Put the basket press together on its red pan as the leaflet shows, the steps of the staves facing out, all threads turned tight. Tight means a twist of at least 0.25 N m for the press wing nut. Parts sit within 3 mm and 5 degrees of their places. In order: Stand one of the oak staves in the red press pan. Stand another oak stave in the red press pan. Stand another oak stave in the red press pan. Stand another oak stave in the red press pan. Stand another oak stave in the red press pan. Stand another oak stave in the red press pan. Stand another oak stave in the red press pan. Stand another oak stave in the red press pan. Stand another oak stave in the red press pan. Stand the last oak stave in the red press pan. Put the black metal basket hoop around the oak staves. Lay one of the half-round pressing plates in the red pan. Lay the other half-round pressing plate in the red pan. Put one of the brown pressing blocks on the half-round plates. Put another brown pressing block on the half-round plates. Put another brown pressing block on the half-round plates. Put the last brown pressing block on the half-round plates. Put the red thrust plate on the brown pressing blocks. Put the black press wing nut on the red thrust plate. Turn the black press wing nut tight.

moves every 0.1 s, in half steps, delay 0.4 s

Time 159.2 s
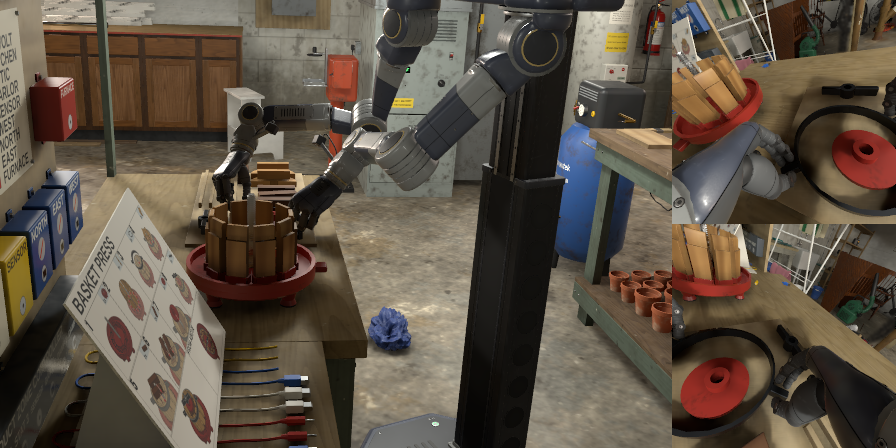C519 R446645686525594476431500428016t515531624i524562625m507561625r490540566l479539559e526595718 L484645649476594524569499572010t515467625i524442626m506441626r490460566l479461559e537584582

Rt500503499i500499499 Lt501480494i498509497m500506497
Rt501509497i499497498m500497498r500501498l500500498 Lt501484495i498508497m500505498r500500497
Rt501514495i498494497m500494497r500500497l501500497 Lt501483494i497510496m499506497r500500497l501499498
R503482499t501514495 L501482498t501485495i498509496l501499498
R501454498t501511496r500500497l501501497 L501454498500502500500t501488496i498508497m499504498r500500497l501499498e487484490
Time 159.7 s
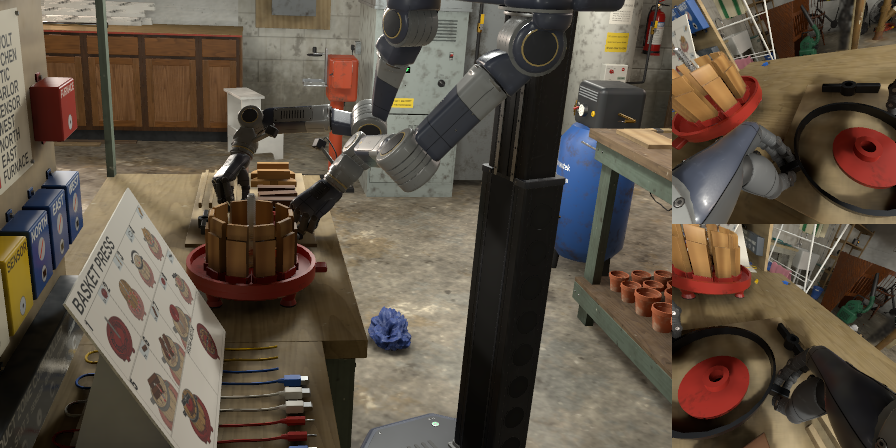C519 R445645686524594476431500428009t515533625i524557626m506558625r490540566l479539559e526595718 L484645648476594524569499572007t515466625i524444626m506444625r490460564l479461558e537584582

R500424496500502500500t501512496i499493498m499494498r500500497 L500426493t501487496m500505498r500499497l500500498e481476481
R505406491500504500500t501511497l500500498e496488521 L501408487500502500500l500500498e481476477
R507400485500504500500t501512496r500500497l500500498 L501402479500504500500t501485495i498509497r500499497l500500498e483474471
R507402481500506500500t501514495m500494497l500500498 L499402471500506500500t502483494i498510496m500506497l500499498e483472466
R506406471500508500500i499493497m500493497r500501497l500501498 L496408460500508500500i498511496m499507497r500499498e488470455
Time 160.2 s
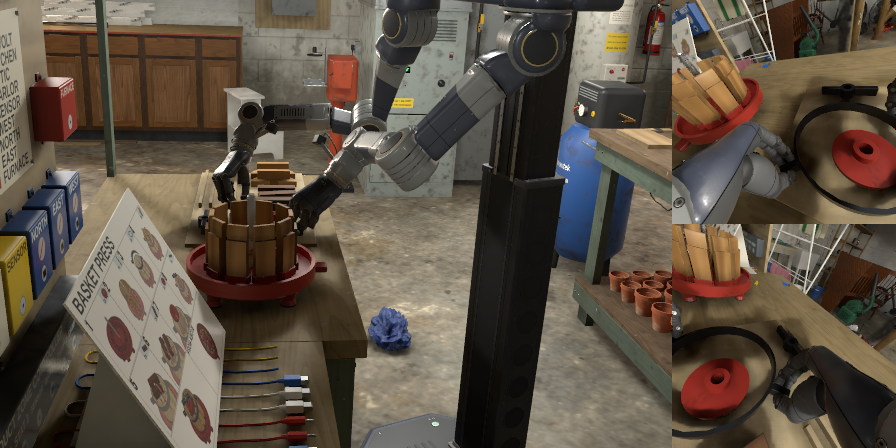C519 R445639686524594476430500428008t515535624i523558625m506558625r491540562l479540556e526594719 L483639648476594524570499572007t515466625i524444626m506443625r490460560l479460554e535581580

R507410462500510500500l500501498 L493412449500510500500r500499499e494470445
R511418451500512500500r499501498 L490420435500514500500r500498499l500499499e504470432
R515430441498516499500 L488430423500516500500e516472419
R516442430498518499500 L487442410500518500500e531474407
R519456423500520500500r500502499l500501499 L485456402500520500500e548480401
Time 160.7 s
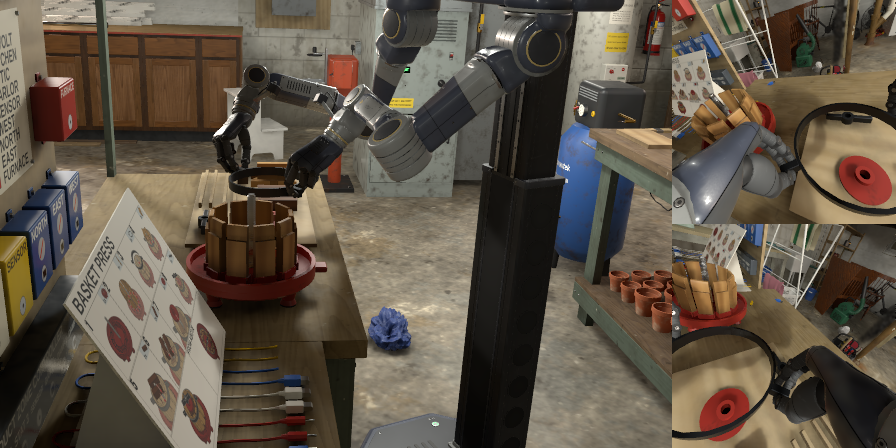C519 R446614680523594475426500433007t515535624i524557625m506557625r491541558l479541553e524591723 L482614641477594526573499568007t516466624i525444626m506443625r490459557l478459551e532574569

R519470418500522500500 L482470395500522500500e563480400
R520480414500522500500 L481480393502524501500e574480409
R521486412500524500500 L481486393501524503500e579480419
R522488413498524499500 L481488393499524502500e576478432
R523488411497522501500 L480488394500524500500e568476445
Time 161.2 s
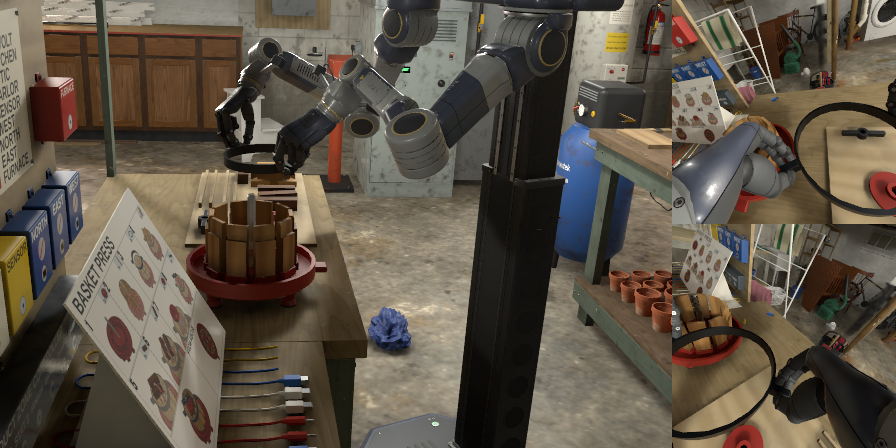C519 R450598663518594472416500446007t515535624i524557625m506557625r490542556l478542551e520592720 L479598617482594529584499555007t515466625i525444626m506444625r490457556l478458551e543567544

R522490410499522502500 L479488396500522500500e562476456
R522494410500524500500 L476492397500522500500e551476466
R523498409500524500500 L476498397499524502500e542478474
R522510410500524500500 L479510400501524503500e531486484
R521524412500522500500 L480524406502522501500
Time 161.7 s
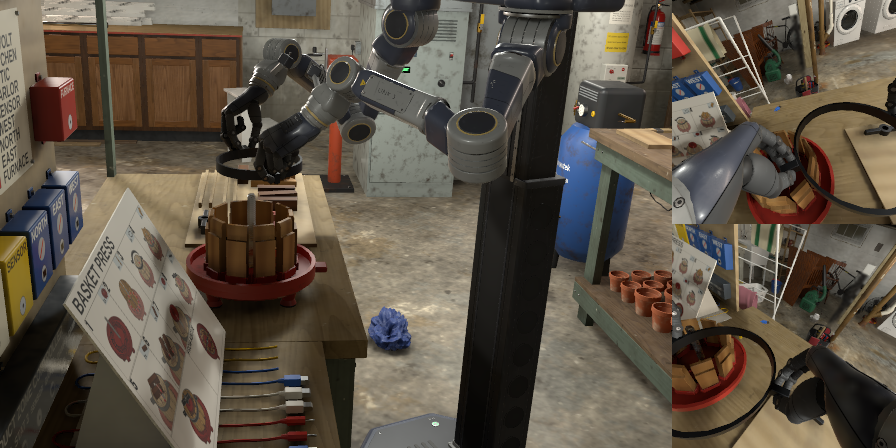C519 R455595638512594468406500465007t515535624i524557625m506557625r490543556l478542551e514594712 L473595588489594533594499535007t515466625i525444626m506444625r490457556l478458551e563561527

R518538431500518500500 L485538425500518500500
R512550458499512502500 L492550455499512502500
R506540483 L499540483
R505516499 L501516498
L502500504
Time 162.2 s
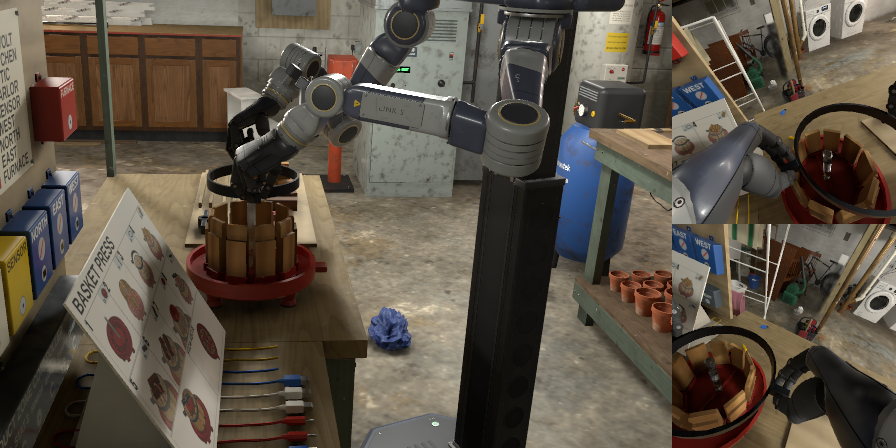C519 R460599614505594467401500486007t515535624i524557625m506557625r490543556l478542551e505593698 L467599561496594535599499515007t515466625i525444626m506444625r490457556l478458551e570559523

R502498504498500499500
hold
hold
hold
hold
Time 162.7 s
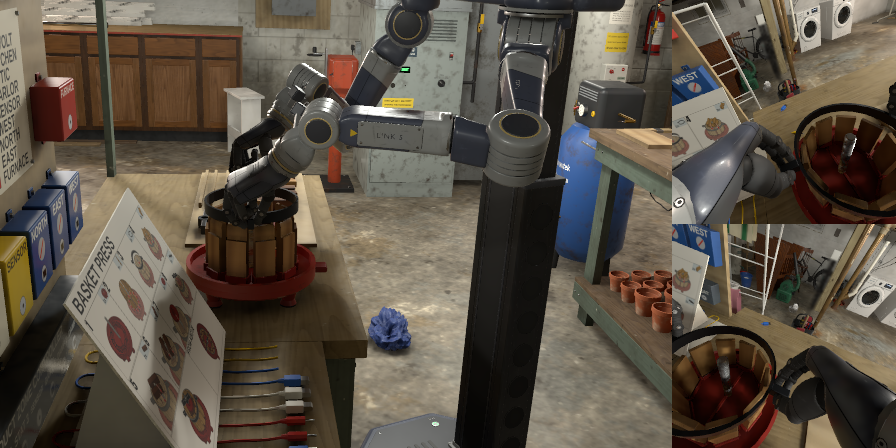C519 R461606610503594466401500490007t515535624i524557625m506557625r490543556l478542551e508595696 L466606557497594535599500511007t515466625i525444626m506444625r490457556l478458551e571562525

R501496505 L502496504
hold
hold
L502496501
hold
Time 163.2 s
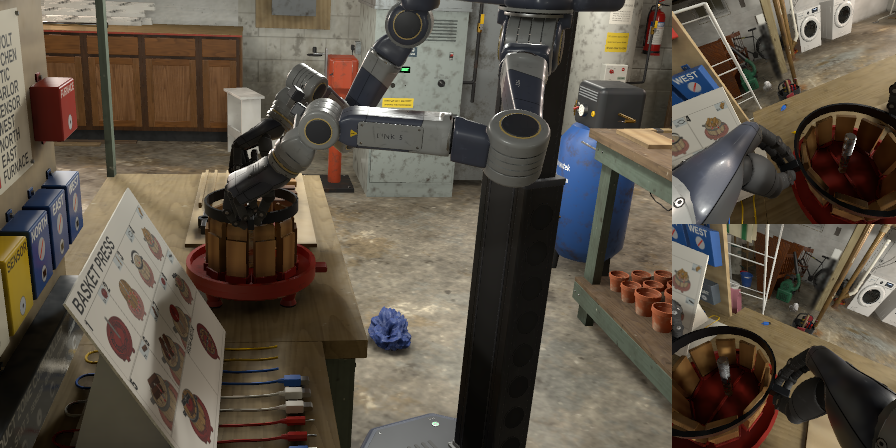C519 R461606610504594466401500490007t515535624i524557625m506557625r490543556l478542551e508595697 L466606557497594535599500511007t515466625i525444626m506444625r490457556l478458551e571562525

R502500501
R501502503499500502500 L503500502
R501504503499498502500 L503504502499498502500
R501504503499498502500 L503504502i496511496m500506497
R501506503 L503504502
R501508503 L503506502
R503508502 L502508501
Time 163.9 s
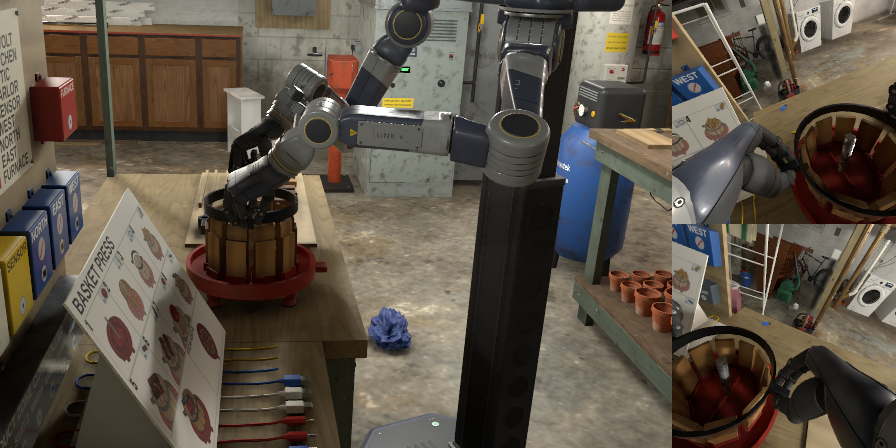C519 R461606610503594466401499490007t515535624i524557625m506557625r490543556l478542551e509596697 L466606557496594534599500511007t515466625i525444626m506444625r490457556l478458551e571562525

R503508502 L502510501
R501508503 L502510501
R501508503 L503508502
R502508504 L503508502e496498500
R503510502 L502508501
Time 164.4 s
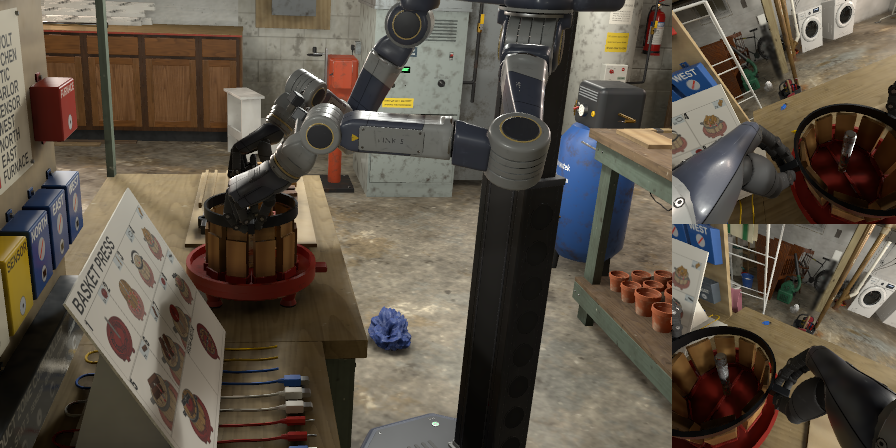C519 R461609610503594466401499489007t515535624i524557625m506557625r490543556l478542551e511597697 L466609557496594534599500512007t515466624i523444626m506443625r490457556l478458551e572564525

R503510502 L502508501
R501508503e500498504 L502508501
R501508503e498498503 L502508501
R501508503e502500501 L502508501
R503508502e504502500 L503508502
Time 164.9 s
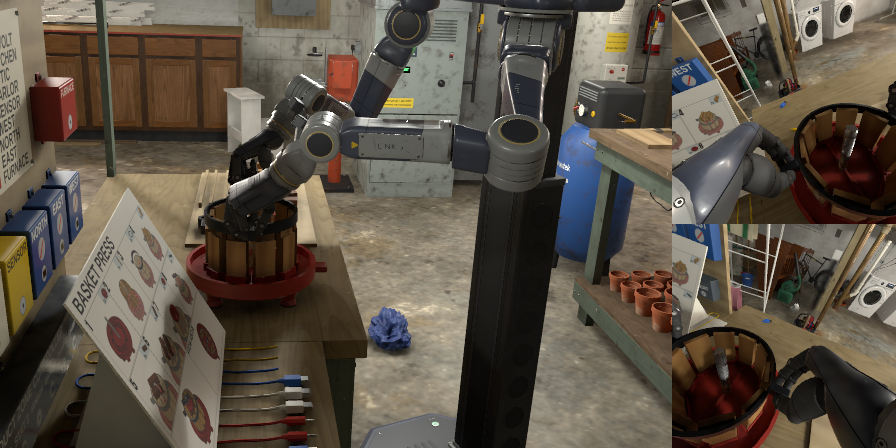C519 R461612610503594465401499489007t515535624i524557625m506557625r490543556l478542551e514598697 L466612557496594534599500512007t515466624i523444626m506443625r490457556l478458551e572565526

R503504502
hold
hold
Rt500513496 Li499510496
Rt500506498i499497499m500497498 L502500501t501492498i500505498m500503499
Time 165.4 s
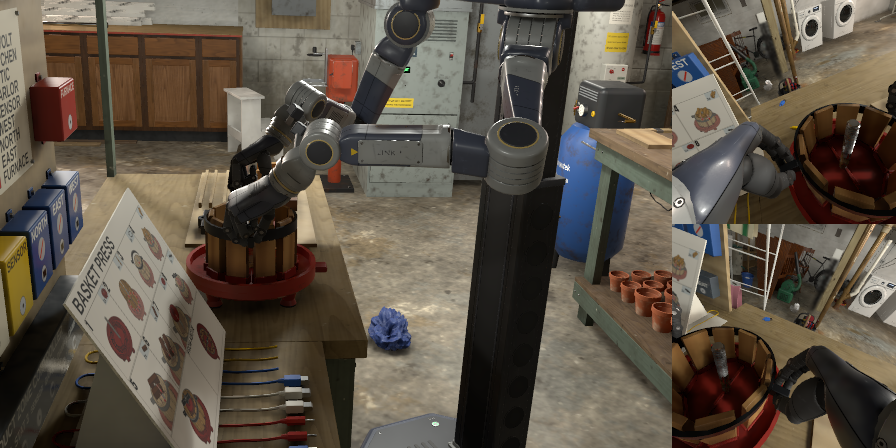C519 R461615610503594465401499489007t515535624i524557625m506557625r490543556l478542551e515598698 L466615557495594534599500512007t515466624i523444626m506444625r490457556l478458551e572566526

Rt500499500i500501500m500501500 Lt500501500i499500500m500499500
Rt500498500i500502500m500502500 Lt500502500i499498500m500498500
Rt500497500i500503500m500503500 Lt500503500i499497500m500497500
Rt500497500i500504500m500504500 Lt500503500i500496500m500496500
Rt500493500i500508500m500509500r500499502l500499502 Lt500507500i500490500m500492500r500501502l500501502
Rr500499504l500499503 Li500490500m500492500r500501504l500501503
Ri500505500r500497505l501498506 Li501493499m500494500r500503505l501502506
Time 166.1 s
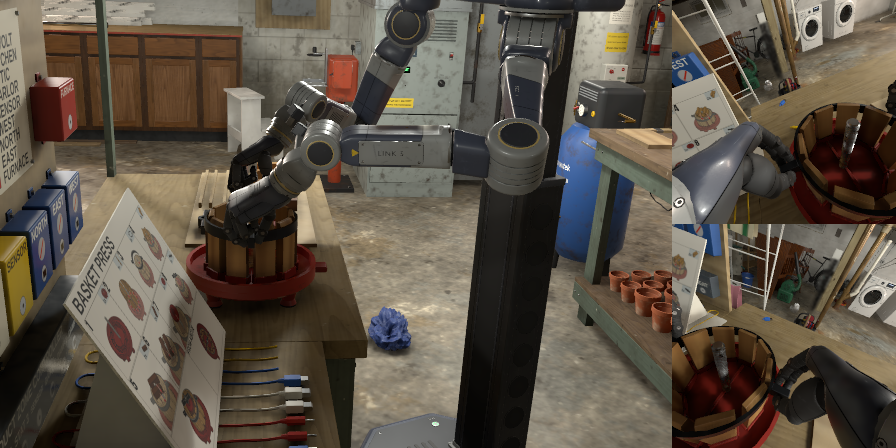C519 R461615610503594465401499489011t515533624i524559625m506559625r490543556l478542551e515598698 L466615557496594534599500512011t515468625i523442626m506442625r490457556l478458551e572566526

Rr500499506l500499504 Lr500501506l500501504
hold
Rr500500504l500500502 Lr500500504l500500502
Rt500500501
Rr500500502
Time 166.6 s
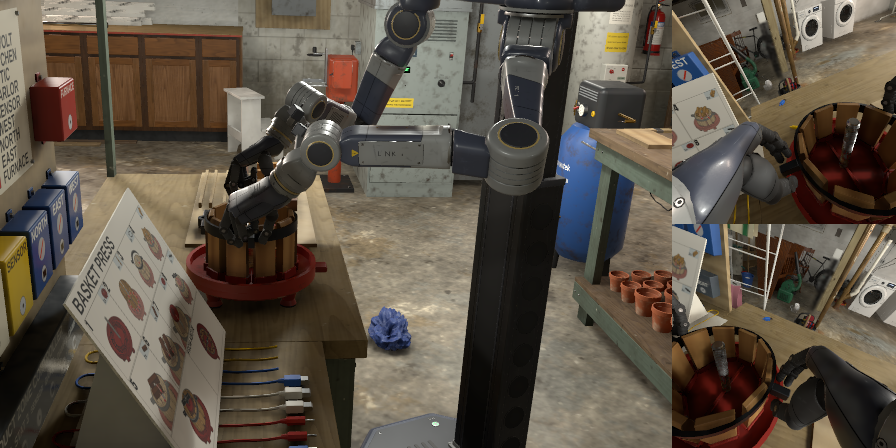C519 R461615610503594465401499489027t515526624i524567625m506568625r490541560l478540555e515598698 L466615557496594534599500512028t515475625i523432626m506432625r490460560l478460555e572566526

Rr500500501l500500501 Lr500500501l501501502
R502480501 L503480502l501500501
R501450503 L506450501l500500501
R500430519502504501500 L515424498497498501500l500500501
R498428546503508502500l501499501e467482508 L527412493496496500500t500499500e513454475
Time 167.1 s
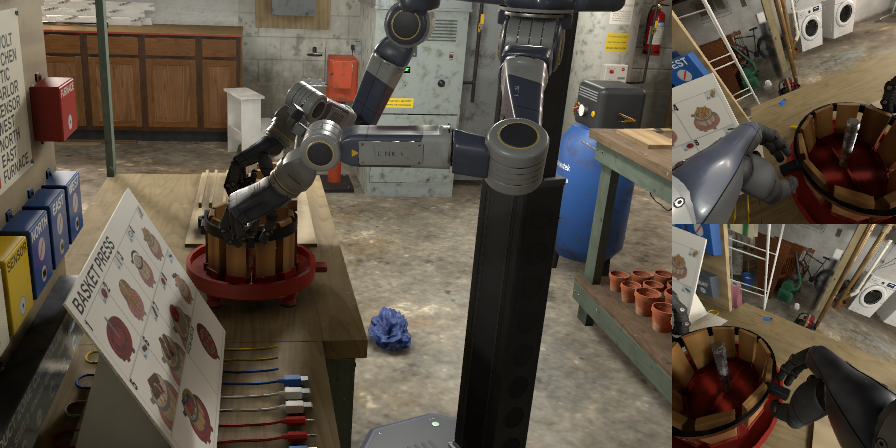C519 R461615610503594465401499489027t515526625i524568625m506568625r490540566l478540558e515598698 L466615557496594534599500512029t515475625i524431625m506432625r490460565l478461558e572566526

R494442571505514503500e489490522 L543410491494494499500e524450472
R492464591505518503500e517502529 L556414489492494498500e536454475
R490482601505520503500e538512530 L568424485489492498500e548460478
R491490604506520501500e544514527 L579436482489490498500e558464481
R492494603508520502500e545512523 L585446479488488497500e565466486
